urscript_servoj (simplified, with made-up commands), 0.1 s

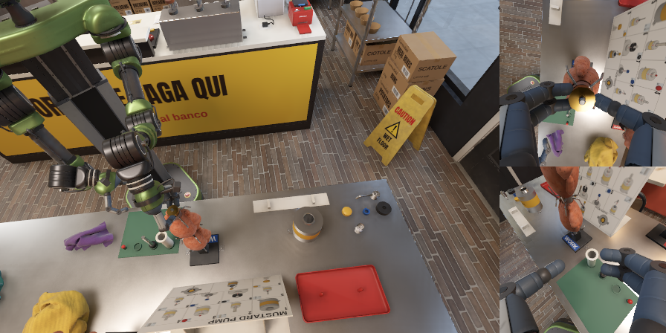R joints -4 11 132 49 -96 86, 578 -87 1064, 76 21 -61, 26 -97 0, 46, tips 0 -32 130, 12 31 130, -12 31 130. L joints -19 69 61 0 -88 162, 784 8 1184, 11 17 -98, 84 -55 0, 24, tips 0 21 127, 12 -20 129, -12 -19 129. Torso joints 569. Base. Camera 1184 22 1830, -47 32 -82, 65 75 -8
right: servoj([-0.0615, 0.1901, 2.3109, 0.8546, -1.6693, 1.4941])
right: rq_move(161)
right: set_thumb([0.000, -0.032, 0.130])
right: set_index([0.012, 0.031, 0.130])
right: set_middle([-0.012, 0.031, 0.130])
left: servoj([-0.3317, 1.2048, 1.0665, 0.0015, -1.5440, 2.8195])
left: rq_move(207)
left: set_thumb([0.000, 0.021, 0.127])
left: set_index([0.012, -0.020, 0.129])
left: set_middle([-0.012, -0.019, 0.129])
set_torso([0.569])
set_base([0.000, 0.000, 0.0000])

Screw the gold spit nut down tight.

right: servoj([-0.0617, 0.1897, 2.3118, 0.8545, -1.6697, 1.4945])
right: rq_move(162)
right: set_thumb([0.000, -0.033, 0.130])
right: set_index([0.012, 0.030, 0.130])
left: servoj([-0.2687, 1.2027, 1.0753, 0.3667, -1.6323, 2.3956])
left: rq_move(237)
left: set_thumb([0.000, 0.012, 0.122])
left: set_index([0.012, -0.011, 0.125])
left: set_middle([-0.012, -0.012, 0.126])
set_base([0.000, 0.000, -0.0002])
